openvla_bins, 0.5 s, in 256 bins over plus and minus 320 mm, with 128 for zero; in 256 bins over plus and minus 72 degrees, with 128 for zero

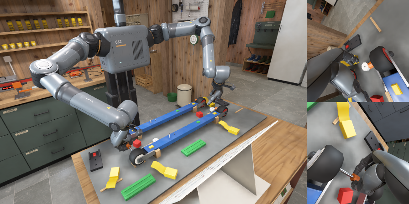R -123 205 776, 31 52 80, -83 56 -4, 5, tips 16 32 123, 25 61 125, 6 45 64, -14 43 57. L 367 -1 1020, -37 82 43, -61 14 -78, 96, tips 17 13 122, 29 -102 125, 6 -107 124, -13 -41 66. Base. Camera 576, -6 -89 -45

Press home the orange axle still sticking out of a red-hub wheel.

135 132 119 128 127 128 0 128 128 128 128 128 128 128 128 128 128 128 128 135 113 145 135 156 125 177 128 123 128 127 135 128 128 136 128 128 128 128 128 128 128
